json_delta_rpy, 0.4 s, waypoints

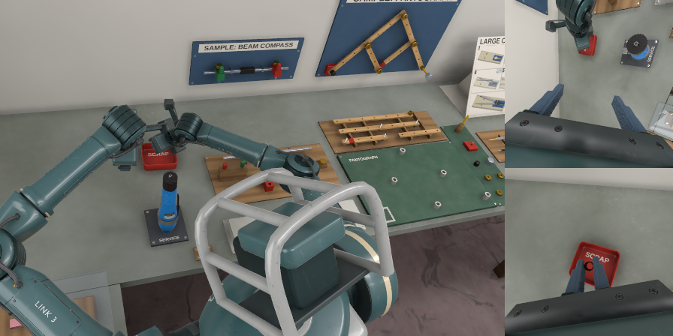R 708 -110 78, 57 11 -81, 19 -98 0, 16. L 542 53 305, 51 -19 -84, -77 33 -55, 90. Base. Camera -164 316 1112, 49 -45 -74, -52 -84 17

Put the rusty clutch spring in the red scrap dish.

{"right": {"position": {"x": 4.6, "y": -0.1, "z": -0.7}, "rotation": {"roll": 0.2, "pitch": -0.7, "yaw": -0.8}, "grip": 0.00}, "left": {"position": {"x": -0.1, "y": -0.2, "z": 0.1}}}
